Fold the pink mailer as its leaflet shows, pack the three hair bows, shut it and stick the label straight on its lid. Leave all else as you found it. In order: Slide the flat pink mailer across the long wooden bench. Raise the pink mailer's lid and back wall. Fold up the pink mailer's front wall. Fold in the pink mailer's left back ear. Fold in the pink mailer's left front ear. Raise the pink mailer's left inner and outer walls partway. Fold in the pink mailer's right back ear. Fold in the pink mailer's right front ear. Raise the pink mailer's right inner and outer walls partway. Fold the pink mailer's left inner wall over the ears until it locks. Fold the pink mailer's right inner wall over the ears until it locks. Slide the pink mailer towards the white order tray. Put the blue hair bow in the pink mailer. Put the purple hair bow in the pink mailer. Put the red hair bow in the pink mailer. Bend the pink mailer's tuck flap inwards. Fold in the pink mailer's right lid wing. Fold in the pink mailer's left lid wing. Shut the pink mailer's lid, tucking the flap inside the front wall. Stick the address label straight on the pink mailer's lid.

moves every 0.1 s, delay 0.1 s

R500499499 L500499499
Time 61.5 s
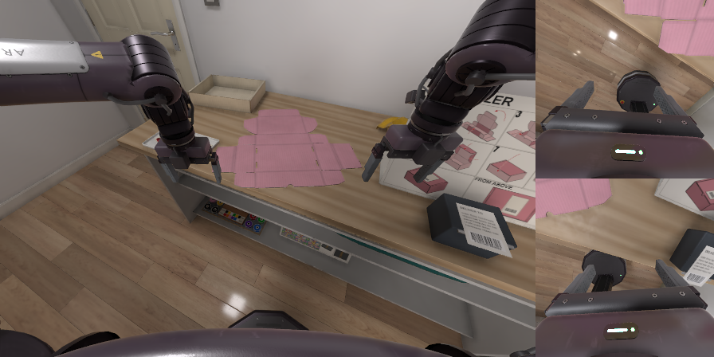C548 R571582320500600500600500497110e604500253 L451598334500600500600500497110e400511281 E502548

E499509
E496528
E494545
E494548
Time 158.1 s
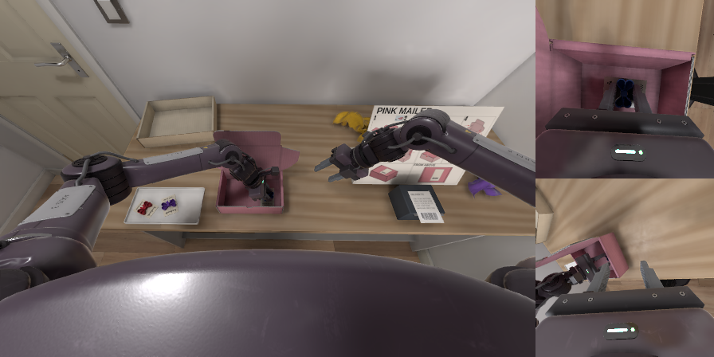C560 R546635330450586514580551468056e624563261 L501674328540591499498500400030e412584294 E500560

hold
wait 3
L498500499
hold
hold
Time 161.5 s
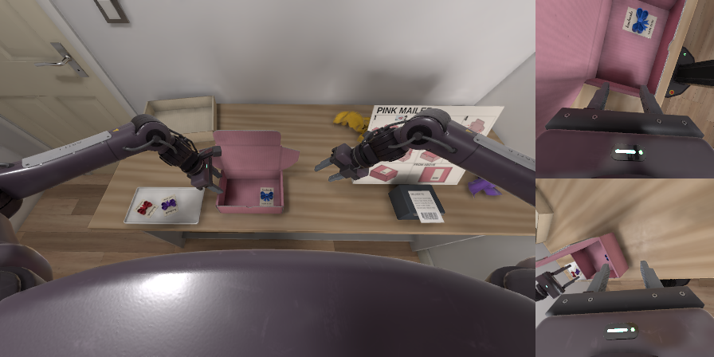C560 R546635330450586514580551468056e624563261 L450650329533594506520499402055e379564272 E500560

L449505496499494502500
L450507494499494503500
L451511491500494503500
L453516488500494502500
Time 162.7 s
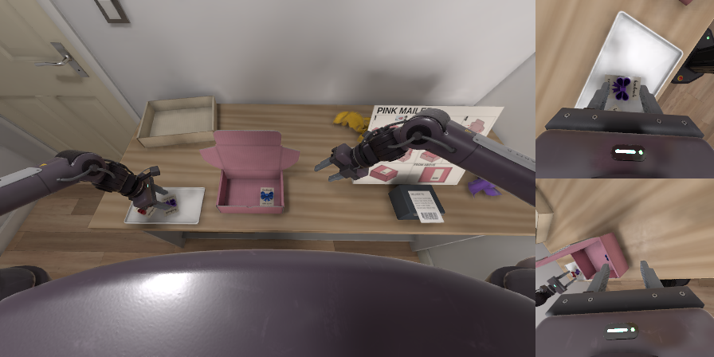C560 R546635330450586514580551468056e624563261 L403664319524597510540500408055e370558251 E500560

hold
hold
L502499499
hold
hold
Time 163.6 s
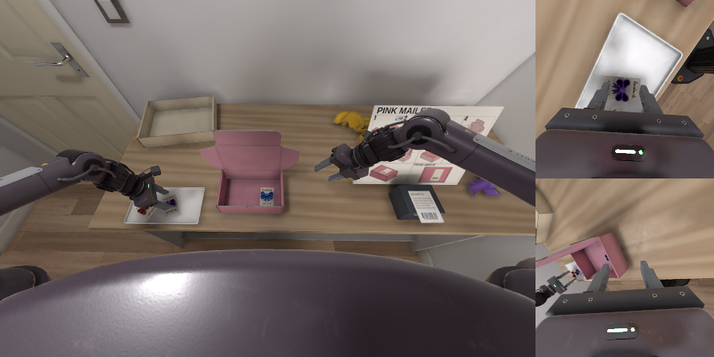C560 R546635330450586514580551468056e624563261 L404664320524597510540500408055e370558251 E500560

L500517498
L500520499
L500519499
L500512498
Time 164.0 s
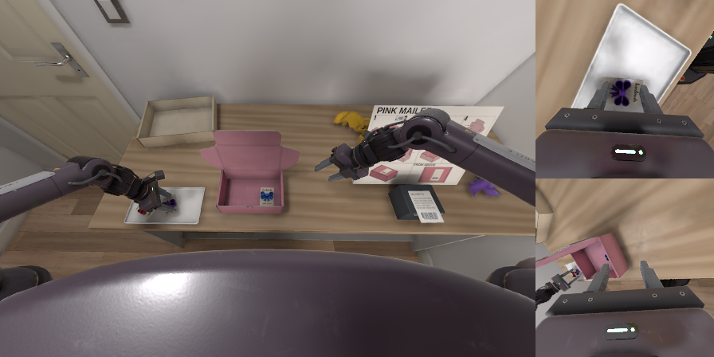C560 R546635330450586514580551468056e624563261 L404672320524597510540500408055e371560253 E500560

hold
L500499499
hold
L500499500500499500497
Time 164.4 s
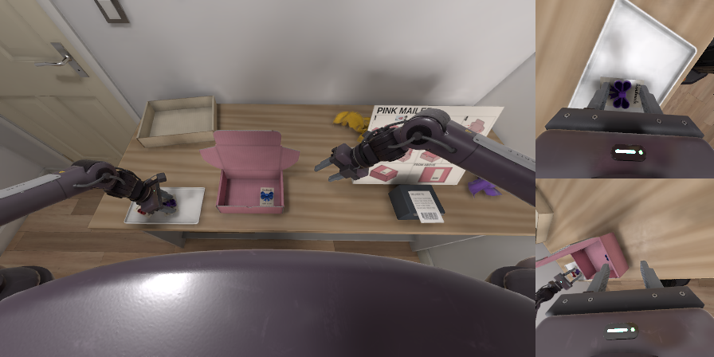C560 R546635330450586514580551468056e624563261 L404674319524597510540500408055e371562254 E500560

hold
L501499499500500500500
hold
L500499499
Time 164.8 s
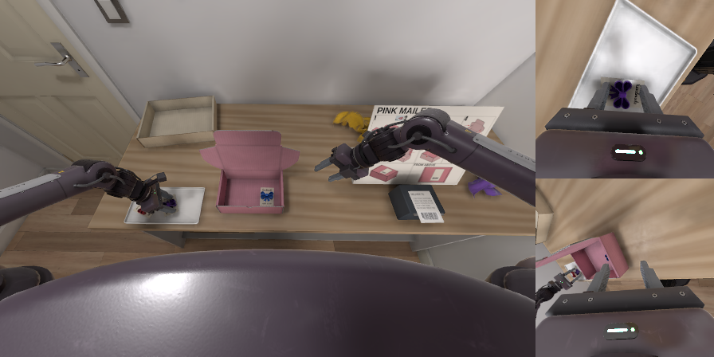C560 R546635330450586514580551468056e624563261 L404674319524597510540500409052e371562254 E500560

L500499499500500500497
hold
L500499499500500500497
hold
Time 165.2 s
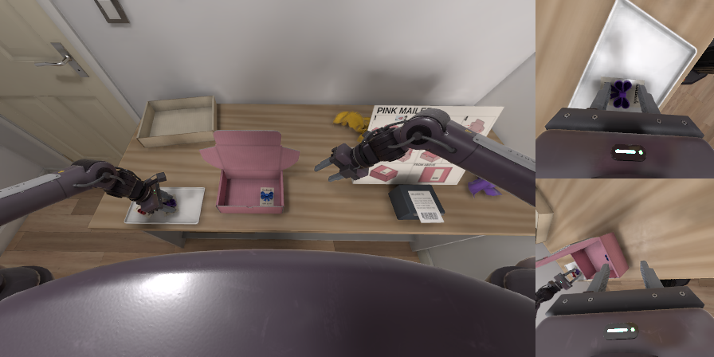C560 R546635330450586514580551468056e624563261 L404674319524597510540500409046e371562254 E500560

L501499499500500500497
hold
L501499499500500500497
L500499499
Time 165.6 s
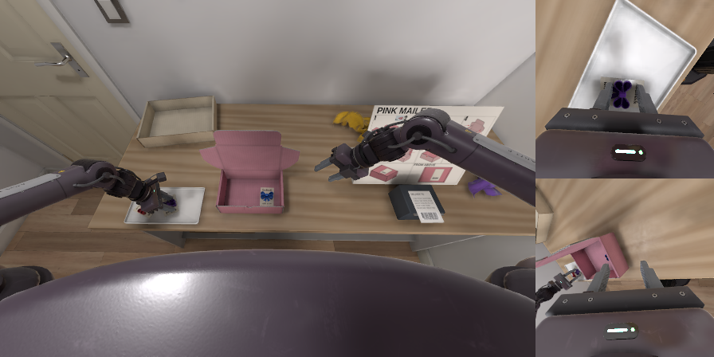C560 R546635330450586514580551468056e624563261 L404674319524597510540500409040e371562254 E500560

L500499499500500500497
hold
L500500499500500500497
hold
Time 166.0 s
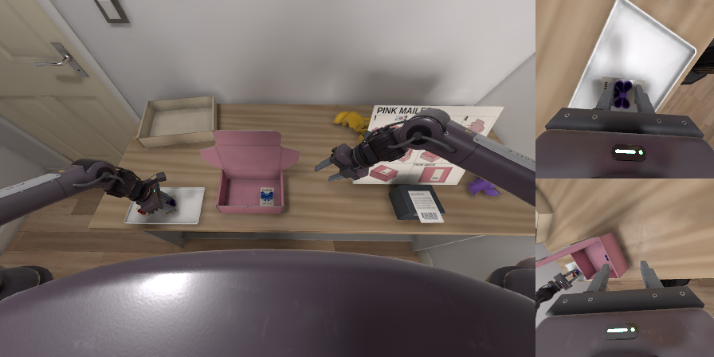C560 R546635330450586514580551468056e624563261 L404674319524597510540499409034e371562254 E500560

L501499499501500500497
hold
L500499499500500500497
hold
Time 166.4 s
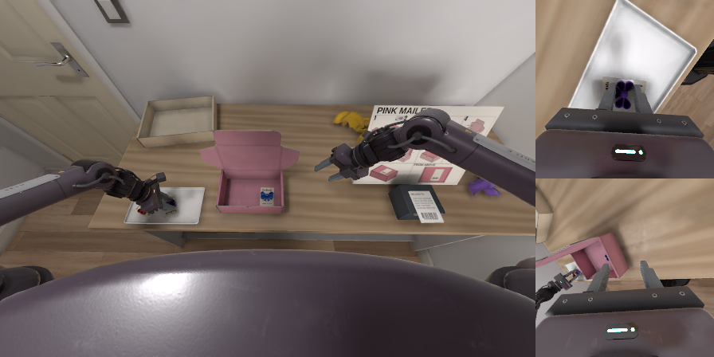C560 R546635330450586514580551468056e624563261 L404674319524597511541500409031e371562254 E500560

hold
hold
hold
L501485499
L503470500500501501500
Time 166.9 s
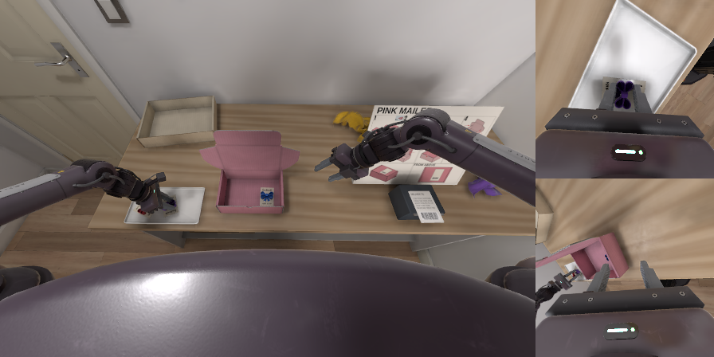C560 R546635330450586514580551468056e624563261 L404671319524597510540500409030e371561253 E500560

L515464504500503501500
L529466508500506500500
L541473513500509500500e506503522
L548480515500511500500e509506529
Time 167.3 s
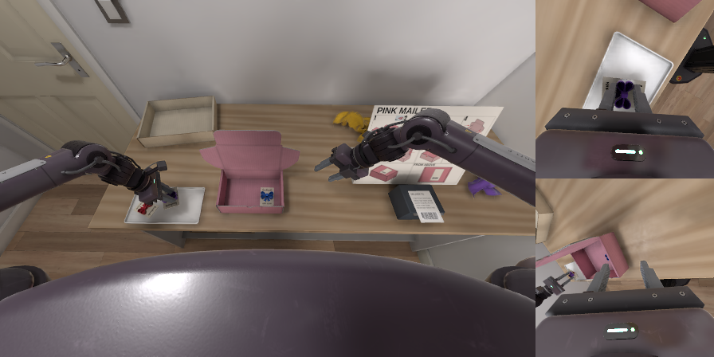C560 R546635330450586514580551468056e624563262 L412658322524597509534500406030e370559253 E500560

L551484515500510500500e513509534
L552487512499510500500
L553490508500509500500
L553494504500508500500
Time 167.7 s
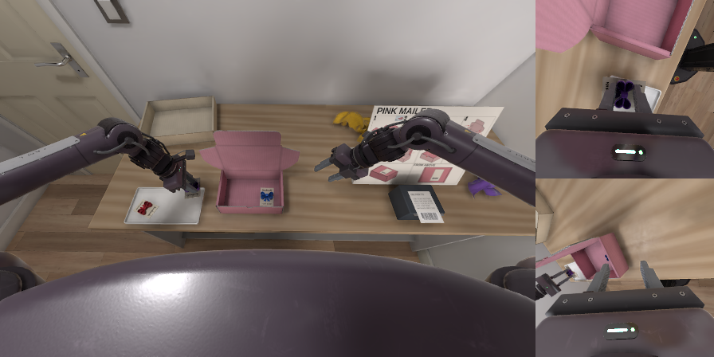C560 R546635330450586514580551468056e624563261 L435652328525597505519500402030e375562266 E500560

L554497500500507499500
L555499499500506499500
L555501498500506500500e529510534
L555501499500506500500e533508534
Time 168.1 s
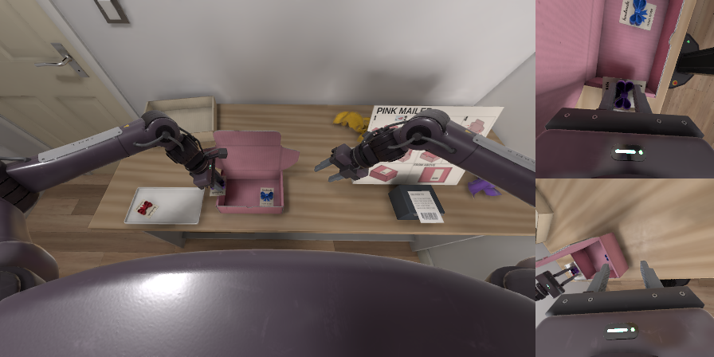C560 R546635330450586514580551468056e624563261 L459651329526597502509500400030e385567280 E500560

L554500499500506500500
L551503498500506500500
L537519498501504500500
L521535498501502500500
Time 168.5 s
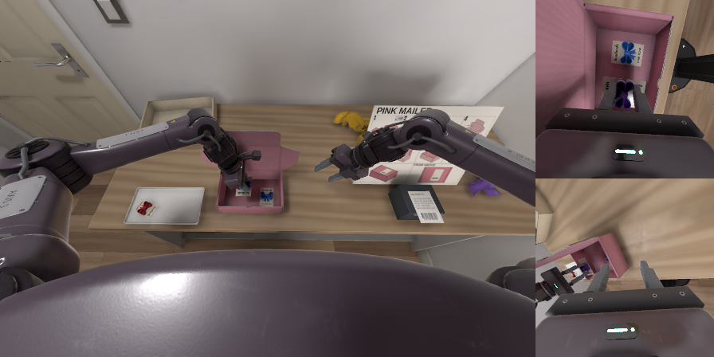C560 R545635330450586514580551468056e623563261 L484655329525597499499500400030e402573294 E500560

L507542498500501499500
L500539499
L497530499
L499518499
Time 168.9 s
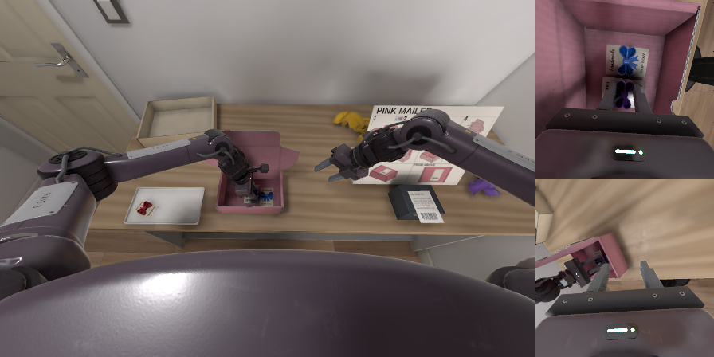C560 R546635330450586514580551468056e624563261 L486672328526597499498499400030e407581294 E500560

L499508499
L499502499
hold
hold
hold
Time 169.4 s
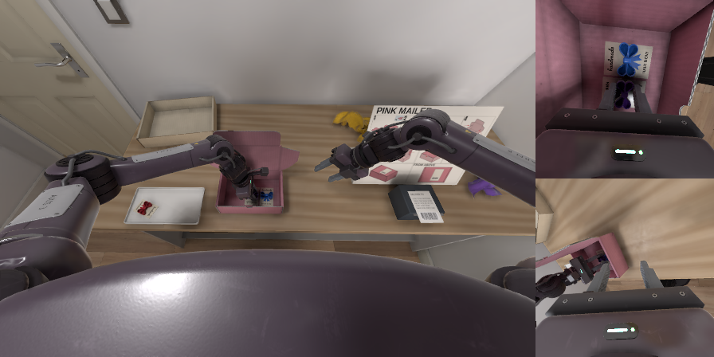C560 R546635330450586514580551468056e624563261 L486674329526597499498500400030e407582294 E500560

hold
L499500499500500500525
hold
hold
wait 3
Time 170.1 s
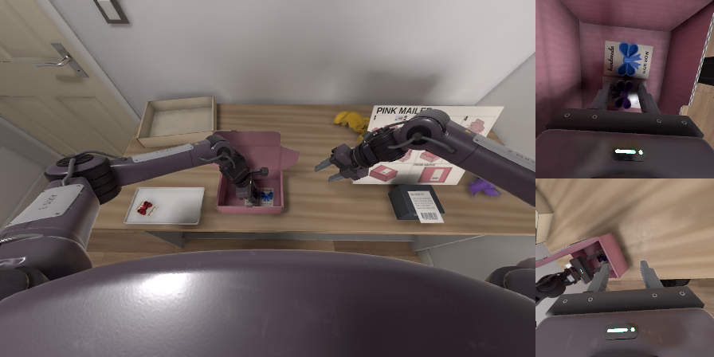C560 R546635330450586514580551468056e624563261 L486674329526597499498499400055e408582293 E500560

hold
hold
L499494499
L499486499e498492504
L499473499
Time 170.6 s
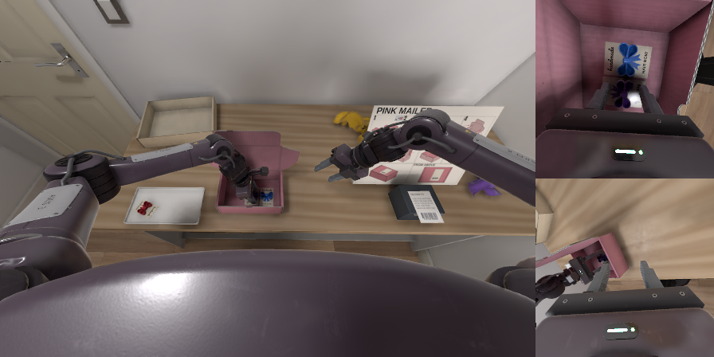C560 R546635330450586514580551468056e624563261 L486671328526597499498499400055e407580294 E500560

L499460499
L494454499500499500500
L485455499500496500500
L472467499500491500500
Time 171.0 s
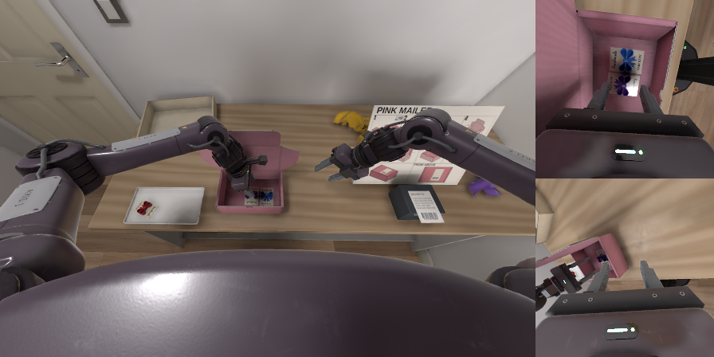C560 R546635330450586514580552468056e624563261 L484655328526597500500500400055e403574294 E500560

L456486499500486500500
L446499499500484500500
L444502500500483500500e468490469
L445502500500483500500e471487469
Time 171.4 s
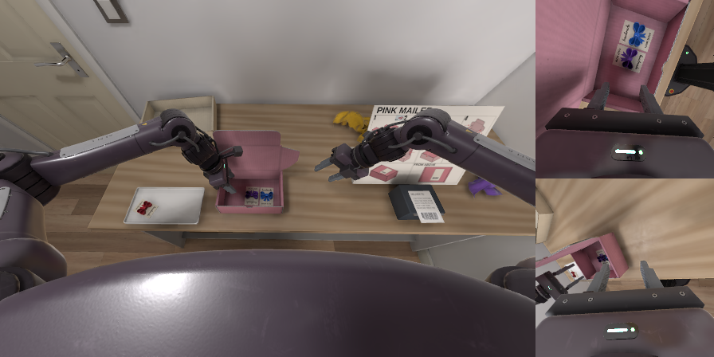C560 R546635330450586514580551468056e624563261 L465649329525597506521500402055e390570285 E500560

L446502499500483500500
L446503498500483500500
L446504497500483500500
L446506495500483500500
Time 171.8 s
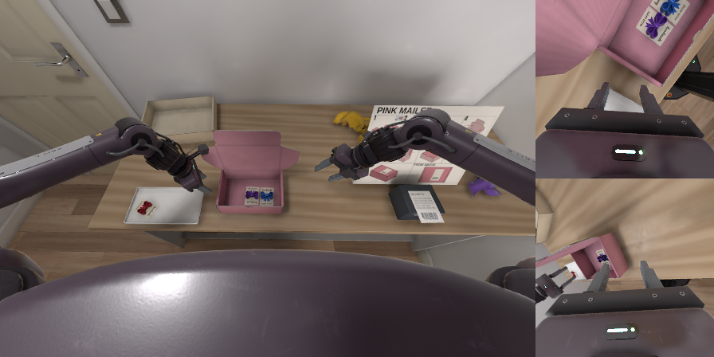C560 R546635330450586514580551468056e624563261 L437651329522597513549500413055e375563266 E500560

L447508492500483500500
L448510490500483500500
L448512488500483500500
L448513487501483500500
